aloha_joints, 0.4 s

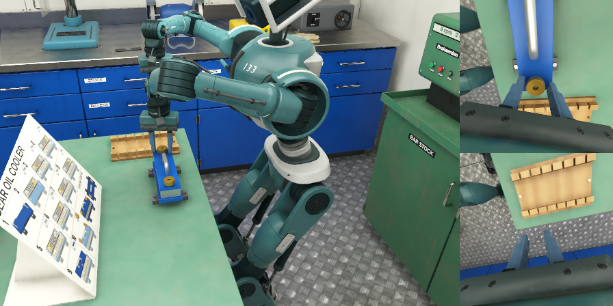R joints 102 68 -86 126 -78 99 -31, 349 -263 178, 0 0 -100, 100 1 0, 28. L joints 110 5 -114 102 -73 65 162, 370 -33 77, 0 0 -100, 96 -29 0, 41. Torso joints 380. Base. Camera 457 1102 750, -22 -82 -52, -97 25 2
[1.925, 0.095, -1.997, 1.782, -1.277, 1.136, 2.825, 0.37, 1.775, 1.182, -1.508, 2.202, -1.354, 1.727, -0.539, 0.25, 0.380, 0.000, 0.000, 0.000]

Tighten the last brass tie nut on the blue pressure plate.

[1.925, 0.095, -1.997, 1.781, -1.278, 1.136, 2.827, 0.01, 1.774, 1.182, -1.508, 2.201, -1.355, 1.727, -0.540, 0.25, 0.380, 0.000, 0.000, 0.000]
